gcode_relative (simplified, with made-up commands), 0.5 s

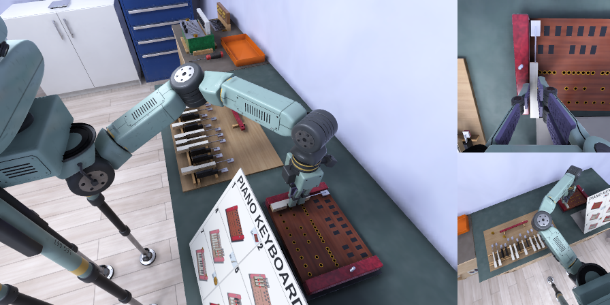R 751 -202 65, 0 0 -100, 0 -100 0, 13. Base. Camera 497 -503 641, 16 66 -73, 96 -28 -4

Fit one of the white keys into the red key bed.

G91 G1 X0.0 Y-0.3 Z-3.7 A0.0 B0.0 C0.0 S23.2
